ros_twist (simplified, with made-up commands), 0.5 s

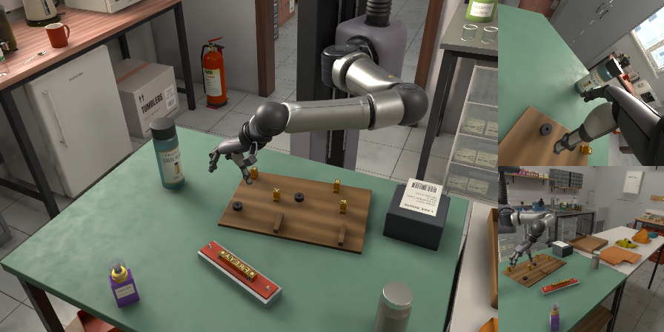R 104 -564 119, -5 -2 -100, -93 -36 5, 81, tips 12 -10 103, 20 89 104, 5 90 105, -8 33 56. Base. Camera 795 -1018 749, -65 48 -59, 62 78 -5

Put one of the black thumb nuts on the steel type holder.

twist: {linear: {x: 0.008, y: 0.004, z: -0.006}, angular: {x: 0.02, y: -0.05, z: 0.01}}
gripper: {position: 0.081}
thumb: {thumb_x: 0.000, thumb_y: 0.000, thumb_z: 0.000}
index: {index_x: 0.000, index_y: 0.000, index_z: 0.000}
middle: {middle_x: 0.000, middle_y: 0.000, middle_z: 0.000}
ring: {ring_x: 0.000, ring_y: 0.000, ring_z: 0.000}
cmd_vel: {linear: {x: 0.000, y: 0.000}, angular: {z: 0.000}}
